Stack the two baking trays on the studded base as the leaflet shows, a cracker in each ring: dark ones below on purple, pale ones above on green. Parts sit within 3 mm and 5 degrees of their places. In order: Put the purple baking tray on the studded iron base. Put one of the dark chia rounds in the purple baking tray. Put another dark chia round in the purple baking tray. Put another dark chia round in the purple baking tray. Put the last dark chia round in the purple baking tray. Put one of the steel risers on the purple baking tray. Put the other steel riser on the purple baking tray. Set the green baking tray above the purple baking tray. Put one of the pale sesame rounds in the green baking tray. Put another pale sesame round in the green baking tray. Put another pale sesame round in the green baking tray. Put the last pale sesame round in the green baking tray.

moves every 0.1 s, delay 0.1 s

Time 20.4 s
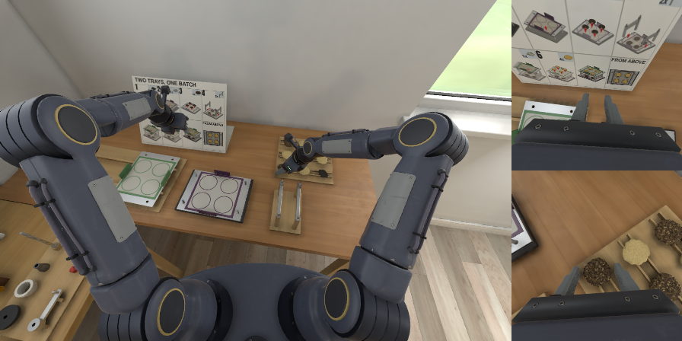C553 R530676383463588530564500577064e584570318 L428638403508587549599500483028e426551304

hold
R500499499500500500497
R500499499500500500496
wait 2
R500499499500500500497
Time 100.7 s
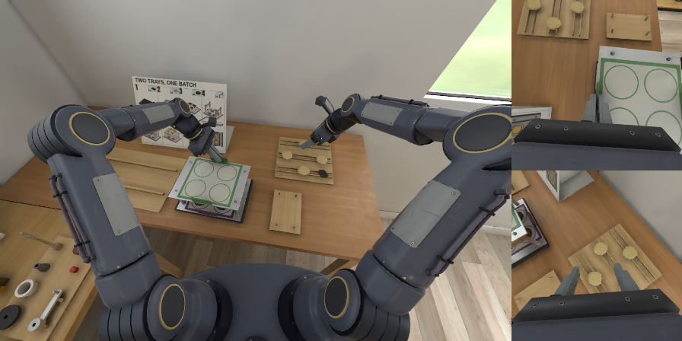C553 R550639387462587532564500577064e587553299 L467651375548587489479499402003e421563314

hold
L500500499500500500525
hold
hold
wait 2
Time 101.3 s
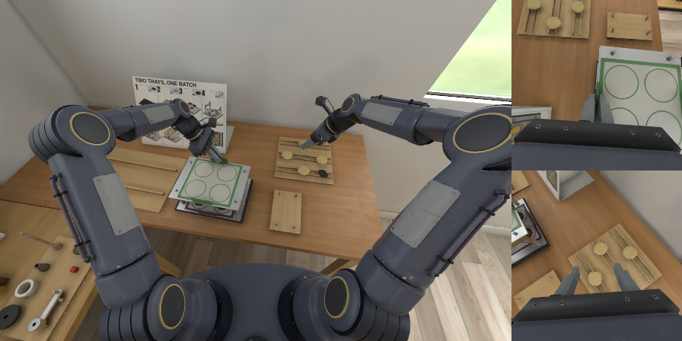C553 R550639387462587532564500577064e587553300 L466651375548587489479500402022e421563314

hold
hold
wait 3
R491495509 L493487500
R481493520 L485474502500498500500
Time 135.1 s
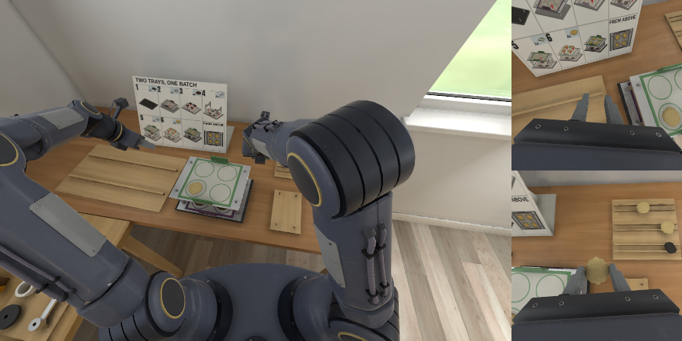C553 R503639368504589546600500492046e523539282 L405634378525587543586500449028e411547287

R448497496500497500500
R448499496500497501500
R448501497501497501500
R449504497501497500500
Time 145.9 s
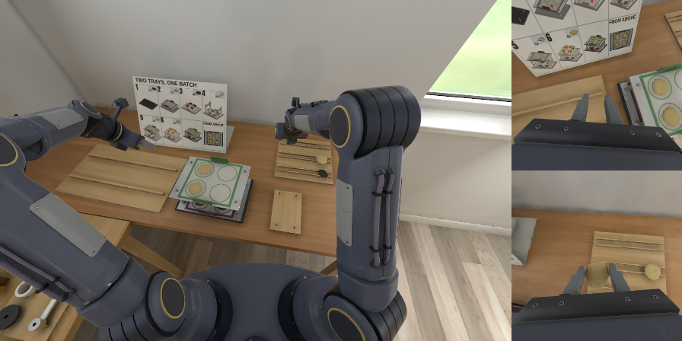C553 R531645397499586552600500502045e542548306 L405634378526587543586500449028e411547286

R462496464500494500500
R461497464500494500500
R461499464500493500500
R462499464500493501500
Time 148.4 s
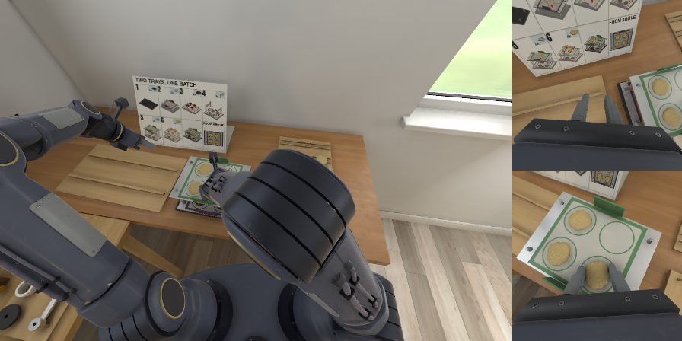C553 R469652342482586548594500535045e508543269 L405634378526587543586500449028e412547287

hold
R501499499501500500519
hold
R501499499500500500500
hold
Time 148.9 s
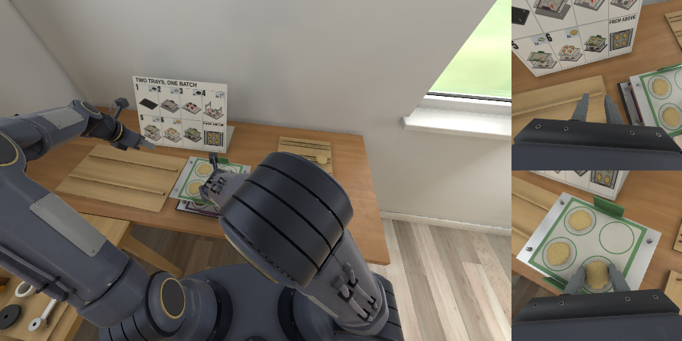C553 R469652342482585549594500535052e507543269 L405634378526587543586500449028e412547287

hold
hold
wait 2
R511489497
R522479497500501500500
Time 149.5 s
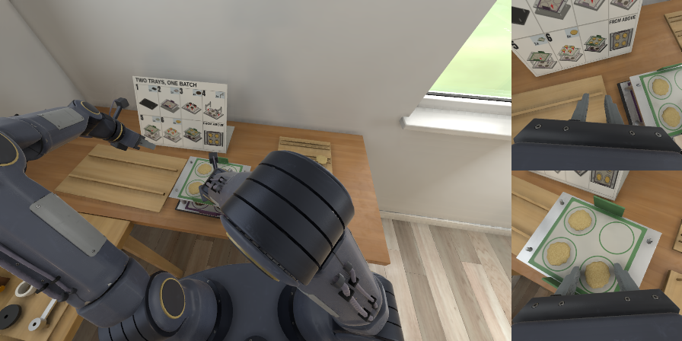C553 R471650342482586548594500535064e510542268 L405634378526587543586500449028e412547287

R536478506500503500500
R546485516500505500500
R551491523500506500500
R551493525500507500500
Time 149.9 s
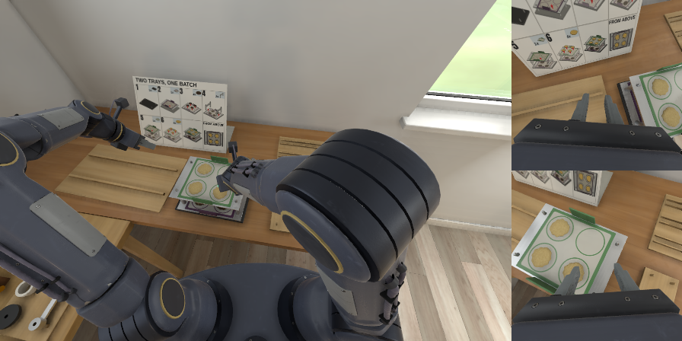C553 R486643346484586549595500530064e519537269 L405634379526587543586500449028e412547287

R550495525499507500500
R551496527499508500500
R550498528500508499500
R550498527500507499500
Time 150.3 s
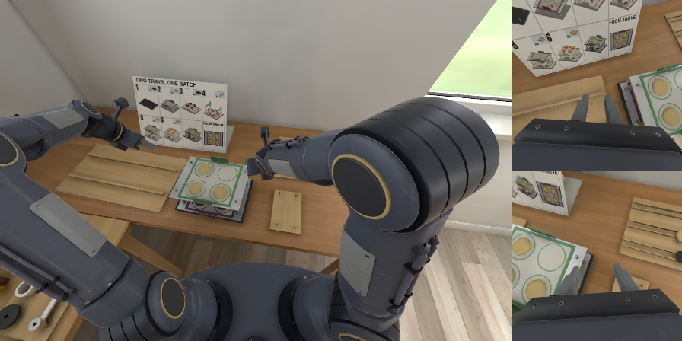C553 R510642360491586550598500518064e534535279 L405634378526587543586500449028e411547287

R549498527500507500500
R550499528500508500500
R550501528500508500500
R549502528500507500500
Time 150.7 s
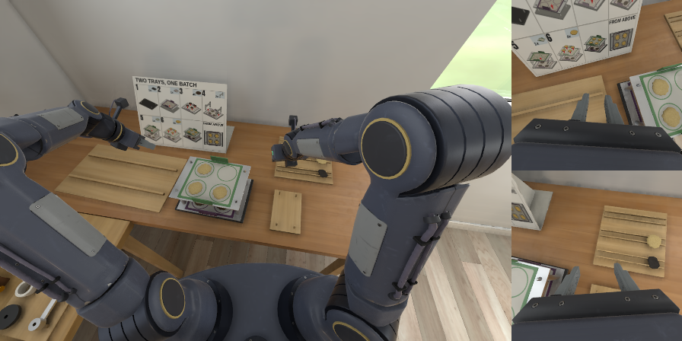C553 R529642371496587550600500508064e542536285 L405634378526587543586500449028e411547287

R548503528500507500500
R548505527500507500500
R548509527500507500500
R547513526500507500500
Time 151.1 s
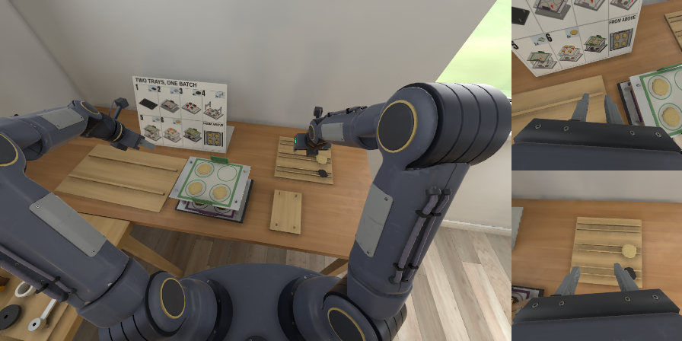C553 R553645385502587549600500496064e554541297 L405634378526587543586500449028e411547286

R546518526500507500500
R543523524500507500500
R537531520500507500500
R528537515501505499500
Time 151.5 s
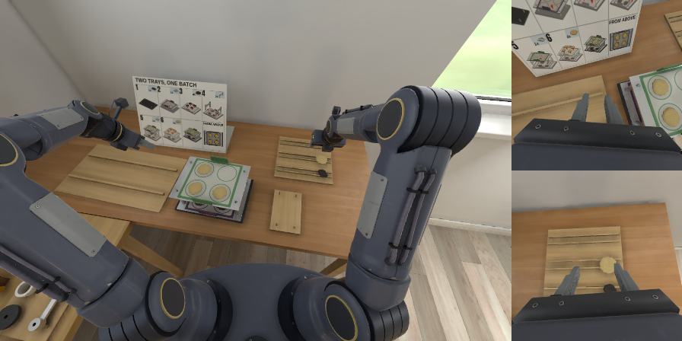C553 R571656395507587548599500485064e561551309 L405634378525587543586500449028e411547286

R516535508501503499500
R507528503
R502515500
hold
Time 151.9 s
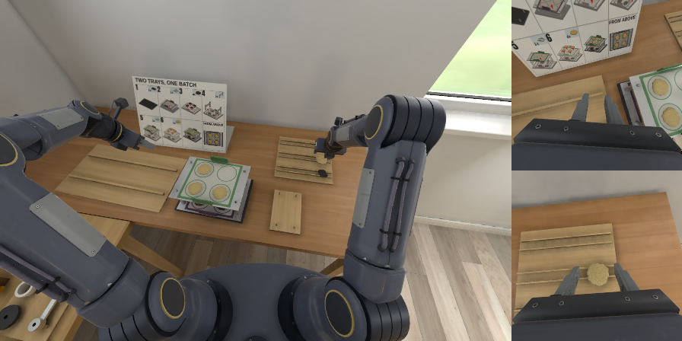C553 R576668398509587548598500483064e563559317 L405634378525587543586500449028e411547286

hold
hold
R500500499
hold
hold
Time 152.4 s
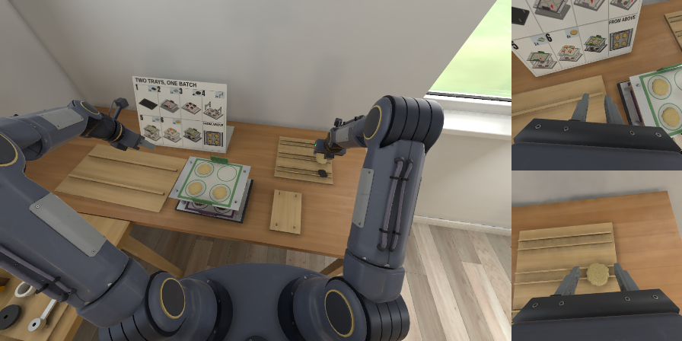C553 R576668398509587549598500483064e563559317 L405634378525587543586500449028e411547286

hold
R500508498
R500518497
R501520497
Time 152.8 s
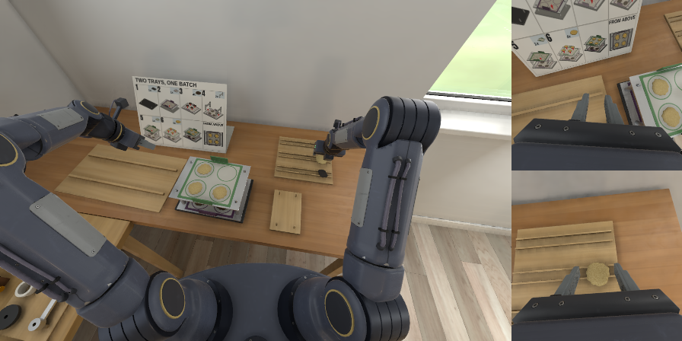C553 R576672398509587548598500483064e563561319 L405634378525587543586500449028e411547286

R500516498
R500508499
hold
hold
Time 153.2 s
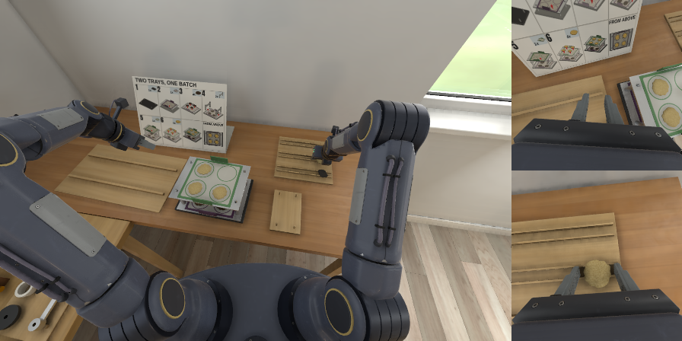C553 R576676397509587548598500483064e563564321 L405634378525587543586500449028e411547286

R501499499500500500497
R501499499500500500496
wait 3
R500499499500500501497
hold
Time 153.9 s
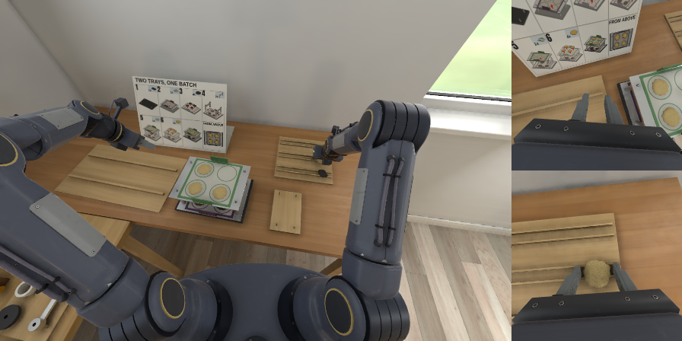C553 R576676397509587548598500483057e564563320 L405634378525587543586500449028e411547286

R501500499500500500497
hold
R500499499500500500497
hold
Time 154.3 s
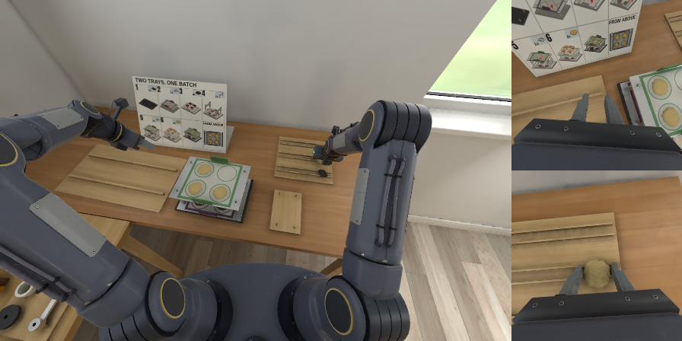C553 R576676397508587548598500483051e564564320 L405634378525587543586500449028e411547286

R500499499500500500497
hold
hold
hold
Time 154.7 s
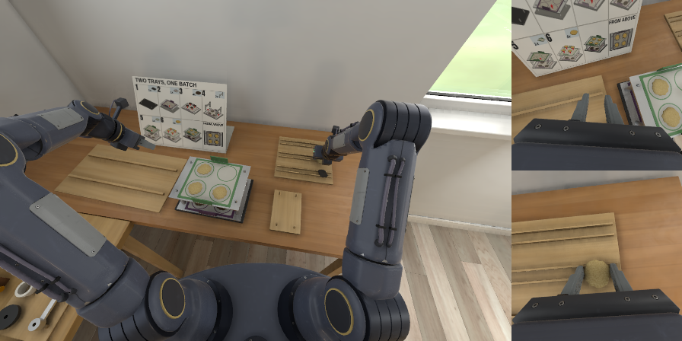C553 R576676397508587548598500483048e564563320 L405634378525587543586500449028e411547286

hold
R500499499500500500497
R500499499500500500496
hold
hold
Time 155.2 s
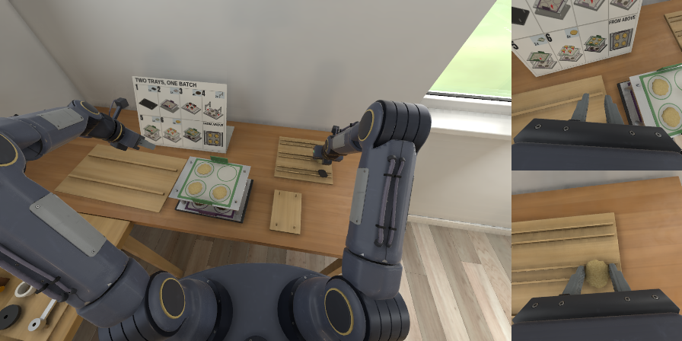C553 R575676397509587548598500483045e563563320 L405634378525587543586500449028e411547286

hold
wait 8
R500485499
R498470498
R490459496
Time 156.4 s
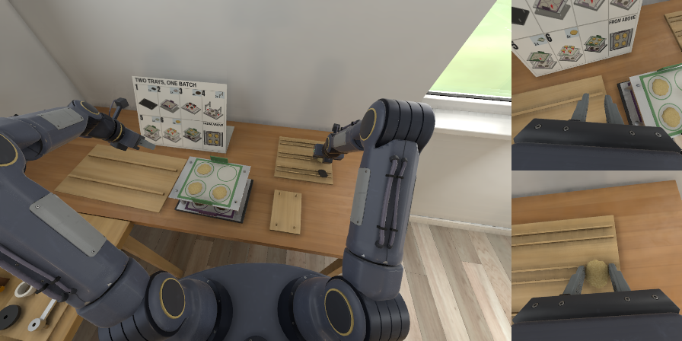C553 R575670397509587548598500483045e563560317 L405634378525587543586500449028e411547286

R482455493
R473459490
R465465487
R459473485
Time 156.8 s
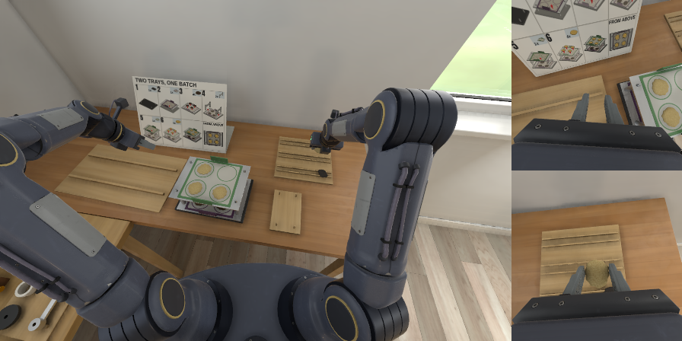C553 R564653393508587548599500483045e554548307 L405634378525587543586500449028e411547286

R456479483
R453484483
R453489483
R452493482
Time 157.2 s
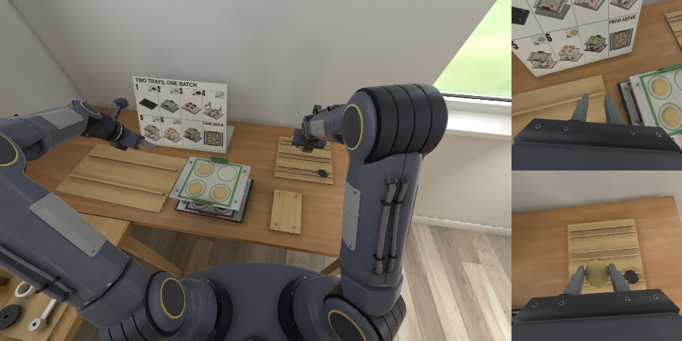C553 R543645386509587548599500483045e539543298 L405634378525587543586500449028e411547286

R453495482
R452497481
R452498482
R451500482
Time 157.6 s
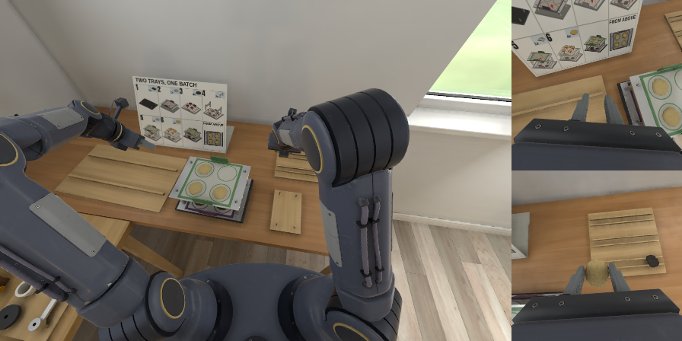C553 R522644379509587548598500483045e524542290 L405634378525587543586500449028e411547286

R452500482
R452500482
R452501482
R452502482
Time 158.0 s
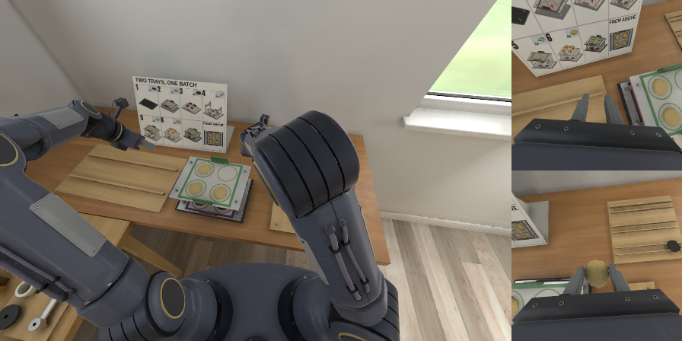C553 R501645371509587548598500483045e511545283 L405634378526587543586500449028e412547287

R453502482
R454503483
R457506484
R467509487
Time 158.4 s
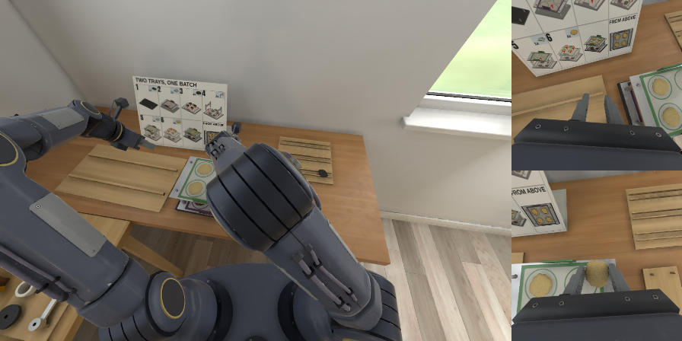C553 R482646365509587548598500483045e502549277 L405634378526587543586500449028e412547287

R481511492
R491508495
R498502498
hold
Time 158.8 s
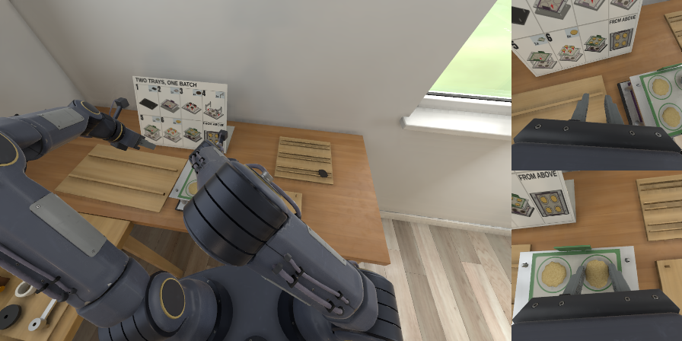C553 R474650362509587548598500483045e495554275 L405634378526587543586500449028e412547287

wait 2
R501501499
R501504499
R501504499
R501502499
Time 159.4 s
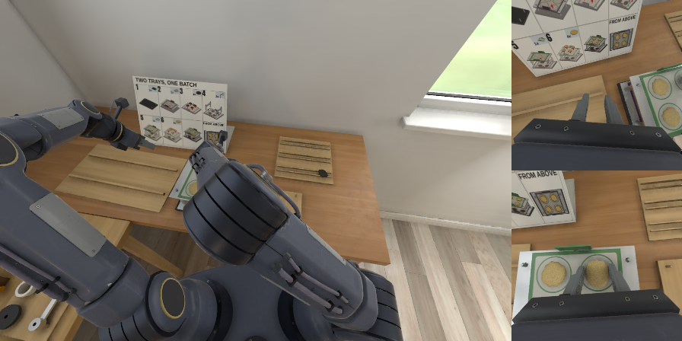C553 R474651362509587548598500483045e495554275 L405634378526587543586500449028e412547287

hold
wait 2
R501499499500500500519
hold
hold
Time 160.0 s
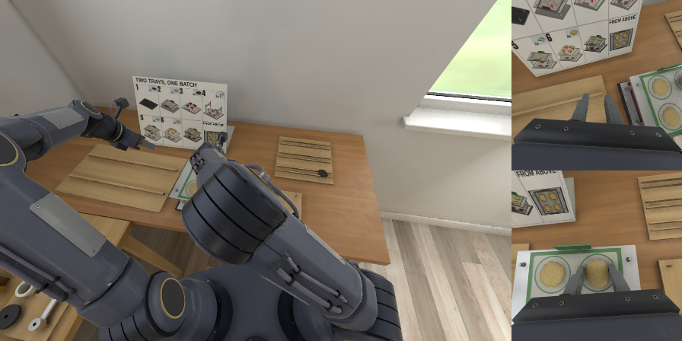C553 R474652362509587548598500483045e495554275 L405634378526587543586500449028e412547287

hold
hold
hold
hold
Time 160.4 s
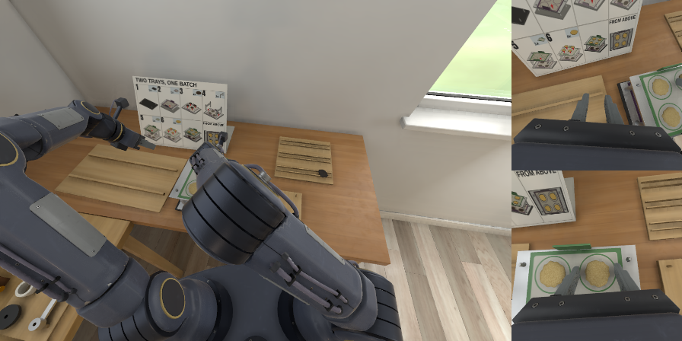C553 R474651362509587548598500483064e495554275 L405634378526587543586500449028e412547287

hold
R501487492
R502474485e507488481
R508464482
R517461482
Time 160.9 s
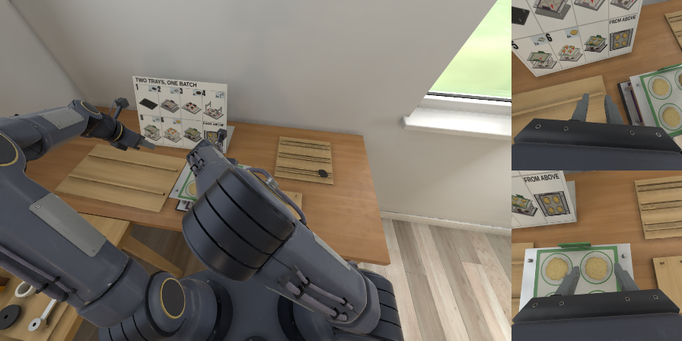C553 R475644358509587548599500483064e497551271 L405634378526587543586500449028e412547287

R530467488
R541474494
R546483500
R549489504501500500500
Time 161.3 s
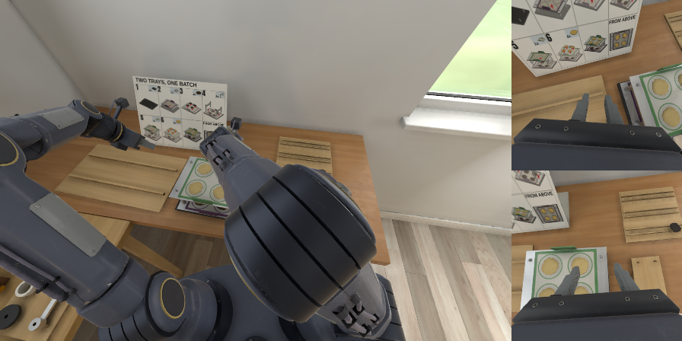C553 R491630355508587548599500483064e512539264 L405634379526587543586500449028e412547287

R550495507
R551498509
R551500510
R551501509
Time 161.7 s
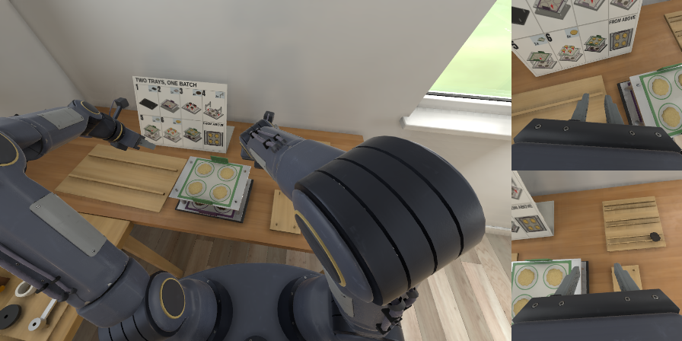C553 R513629359508587549599500483064e525534267 L405634378526587543586500449028e411547287

R549503509
R545506508
R534509506
R523510504
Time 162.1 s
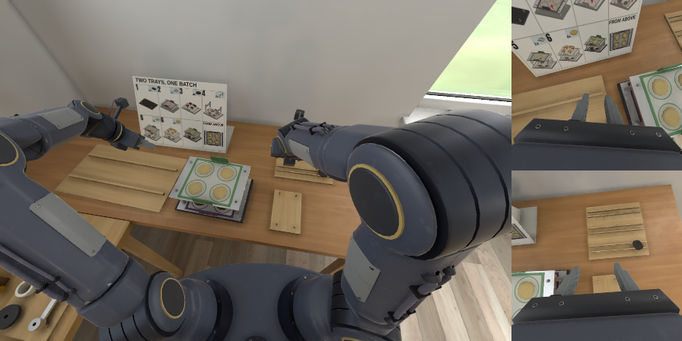C553 R531632362508587549599500483064e535533272 L405634378526587543586500449028e411547287

R511507501
R504502499
hold
hold
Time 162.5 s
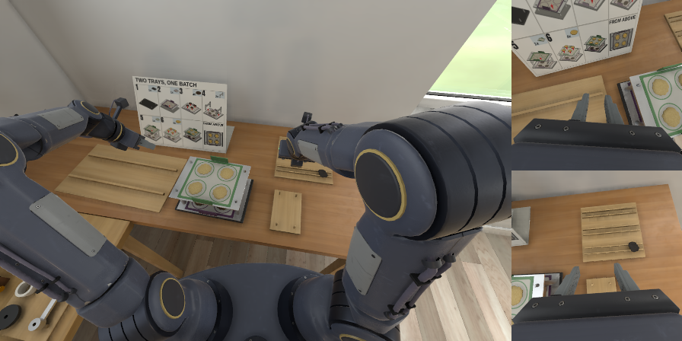C553 R534634363508587549599500483064e536533274 L405634378526587543586500449028e411547287

R488493500500497500500
R475487500500492499500
R469488499500487499500
R468493499499484500500
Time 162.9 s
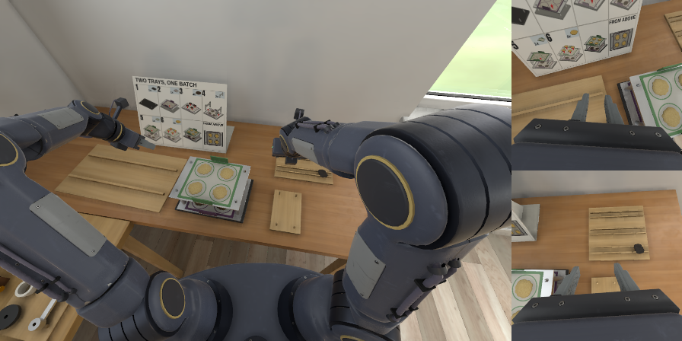C553 R525630363504587549600499494064e537533272 L405634378526587543586500449028e411547287

R467496499498482500500
R466498499498482499500
R466498498499482499500
R465498498499481500500
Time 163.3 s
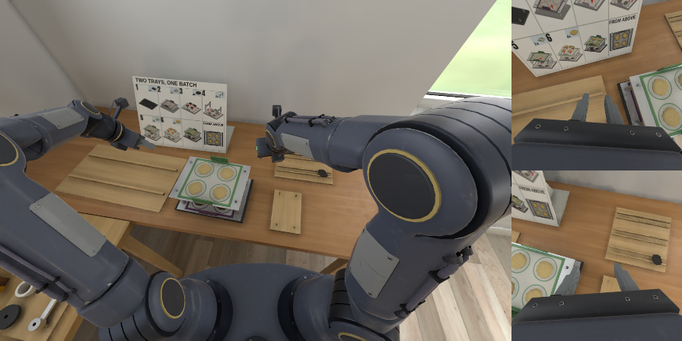C553 R510629363492588546598498522064e539533276 L405634378526587543586500449028e411547287

R468499498498482500500
R467501499498481500500
R466502499499482500500
R467503498499482500500
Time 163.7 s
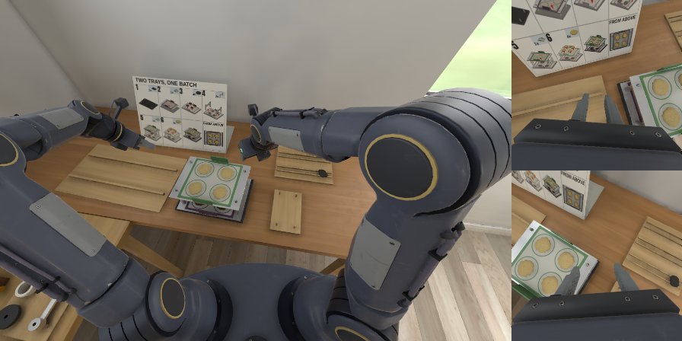C553 R495630363480589540588498548064e540535282 L405634378525587543586500449028e411547287

R468506497498482500500
R468509497498481500500
R471513498499481500500
R474517498499482500500
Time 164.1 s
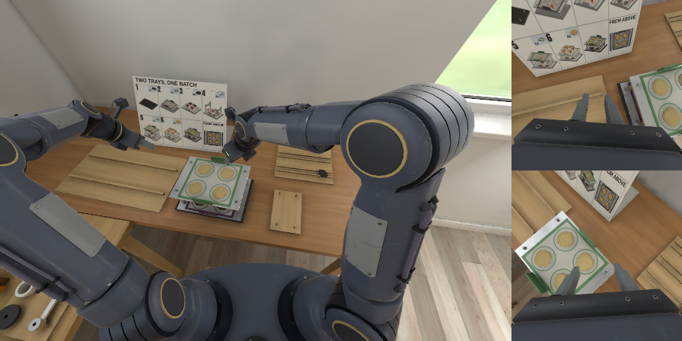C553 R481634362471591531571499570064e539539291 L405634378526587543586500449028e411547287

R478523497499482500500
R482527497499483500500
R490527498499488500500
R496525498499493500500
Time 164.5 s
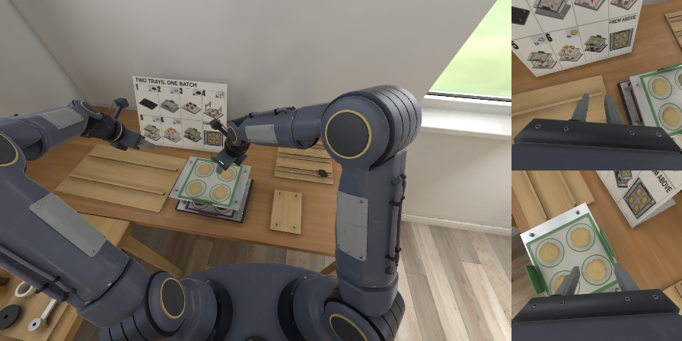C553 R473646362465591521552500585064e537546302 L405634378525587543586500449028e412547286

R499514498500497500500
hold
hold
hold
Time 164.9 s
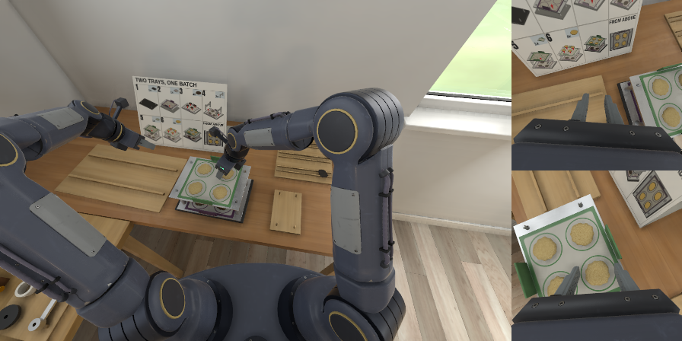C553 R472649361465591520550500587064e536548304 L405634378526587543586500449028e411547286

hold
R501503499
R501506499
R502506499
R502504498
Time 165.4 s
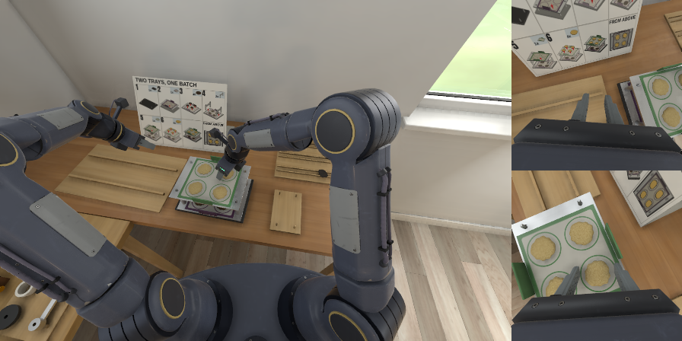C553 R472651361465591520550500586064e536549305 L405634378526587543586500449028e411547286

hold
hold
hold
R502499502
R503499503
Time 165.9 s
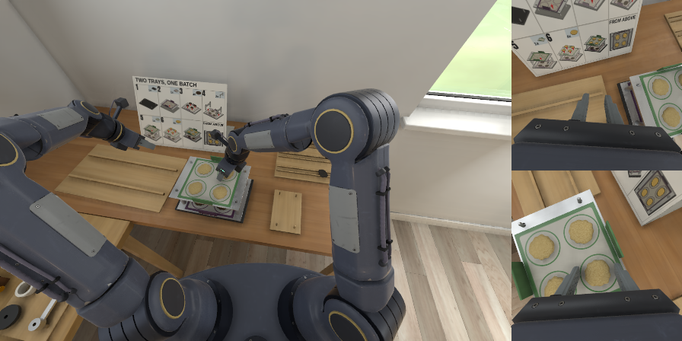C553 R472652362465591520550500586064e536549306 L405634378526587543586500449028e412547286

R503500503
R503499503
R503499502
hold
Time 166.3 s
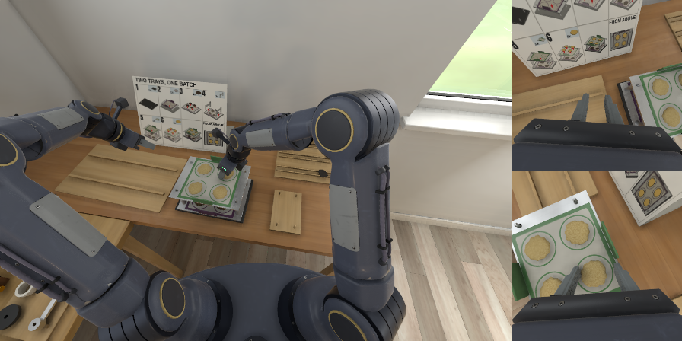C553 R473652363465591520550500586064e536549307 L405634378526587543586500449028e411547286

hold
hold
hold
R501499500
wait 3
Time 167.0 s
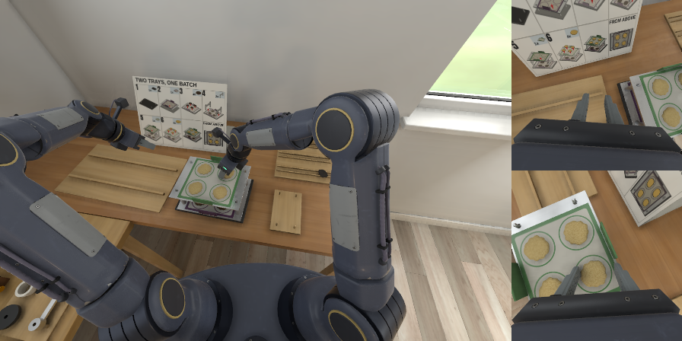C553 R473652363465591520550500586064e536549307 L405634378526587543586500449028e411547286

R500484496501500501500
R498467494501500502500
R496454492502500503500
R495448492502500504500e511482475
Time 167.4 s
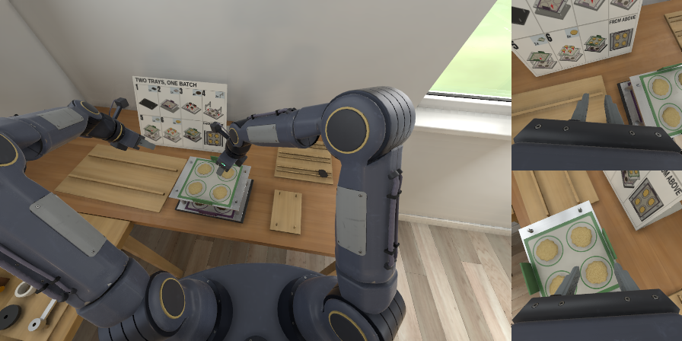C553 R472643362463590521550500586064e538546303 L405634378526587543586500449028e411547286

R497446493502500504500
R499448497502500504500
R503461505502500503500
R507477512501500502500
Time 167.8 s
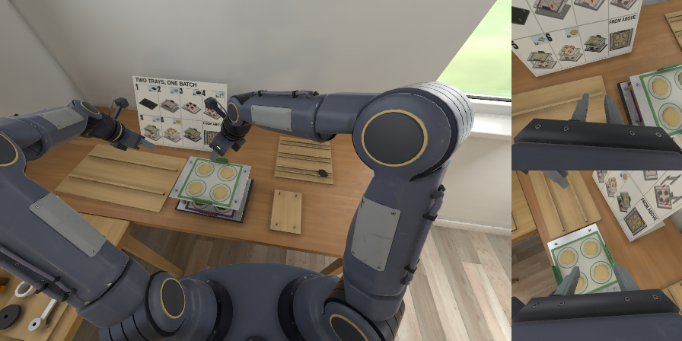C553 R471619361458587525550500586064e545539293 L405633378526587543586500449028e411547287

R506489510
R503497503
hold
hold
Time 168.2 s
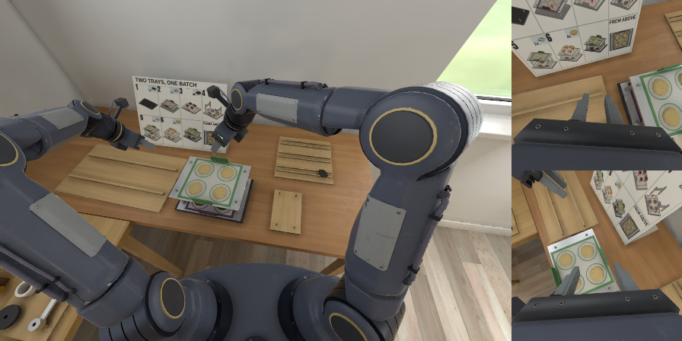C553 R473617364457587525550500586064e546539293 L405634378526587543586500449028e411547286

hold
hold
hold
R502500499
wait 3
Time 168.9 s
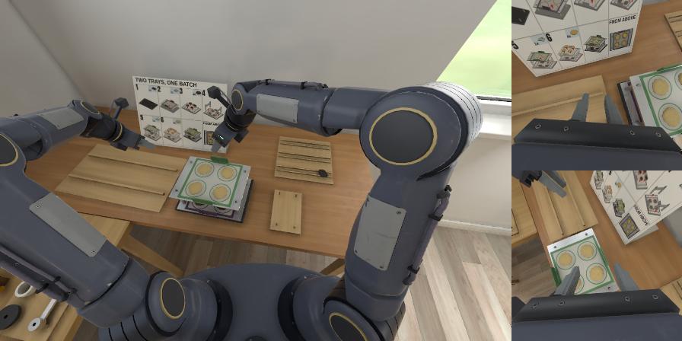C553 R473617364457587525550500586064e546539293 L405634378526587543586500449028e411547286

hold
hold
hold
hold
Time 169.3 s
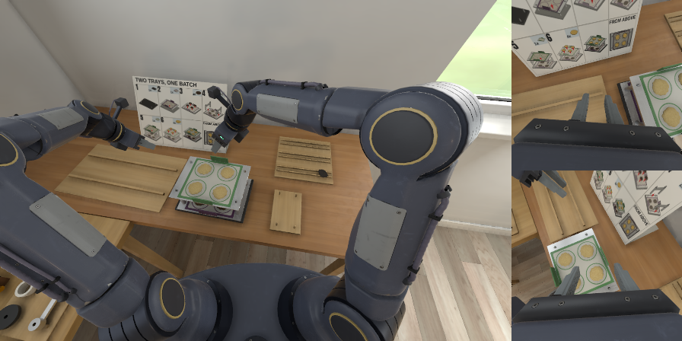C553 R473617364457587525550500586064e546539293 L405634378526587543586500449028e411547286

hold
hold
hold
hold
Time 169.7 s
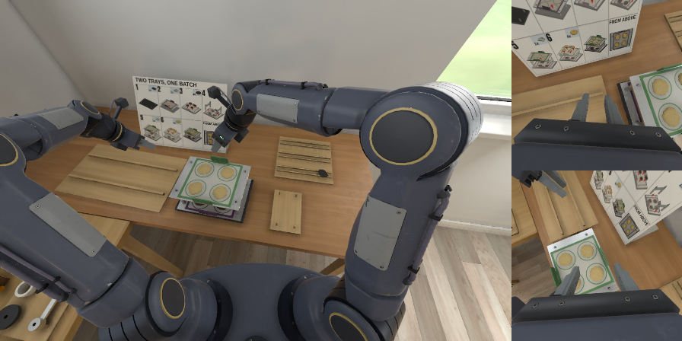C553 R473617364457587525550500586064e546539293 L405634378526587543586500449028e411547286

done
